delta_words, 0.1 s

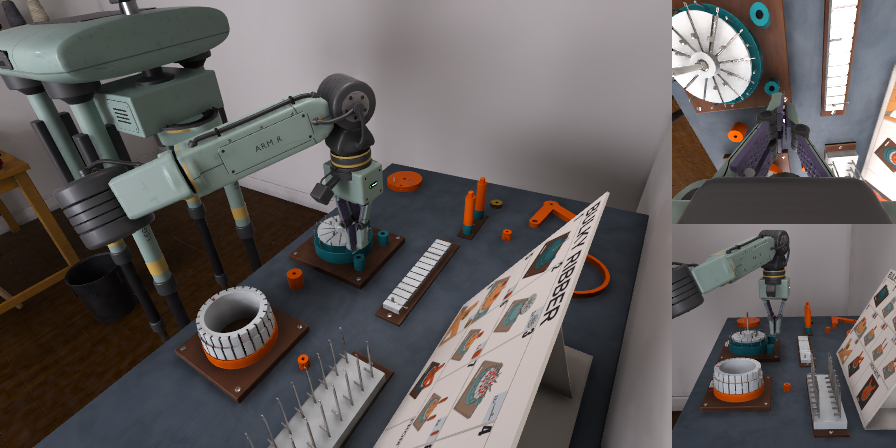R -6 415 569, 0 100 0, 72 0 -69, 1. Base. Camera 516, -6 55 83, 99 11 0

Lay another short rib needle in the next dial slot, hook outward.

R left 26 away 18 ccw 26 close 1 B500500500
